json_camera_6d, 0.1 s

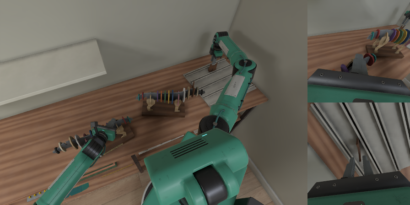R 459 -320 1235, 4 55 84, 12 83 -55, 22. L -224 102 880, 23 -51 83, 97 17 -17, 0. Base. Camera 994, -4 -55 -83
{"right": {"position": [0.459, -0.320, 1.235], "rotation": [0.991, -0.128, 0.032, 0.124, 0.827, -0.549], "gripper": 0.022}, "left": {"position": [-0.224, 0.102, 0.880], "rotation": [0.051, -0.841, -0.538, 0.971, 0.168, -0.171], "gripper": 0.000}, "base": [0.000, 0.000, 0.000]}

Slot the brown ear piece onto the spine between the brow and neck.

{"right": {"position": [0.459, -0.304, 1.256], "rotation": [0.991, -0.128, 0.030, 0.123, 0.826, -0.550], "gripper": 0.022}, "left": {"position": [-0.223, 0.103, 0.883], "rotation": [0.052, -0.846, -0.530, 0.971, 0.168, -0.172], "gripper": 0.000}, "base": [0.000, 0.000, 0.000]}
